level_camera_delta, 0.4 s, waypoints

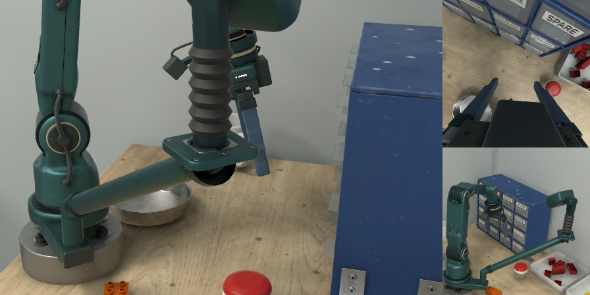R 55 351 828, 24 97 -1, 11 -4 -99, 80. Camera 1418, 1 38 92, 100 -2 0

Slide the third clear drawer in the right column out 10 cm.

R588542458502539476500
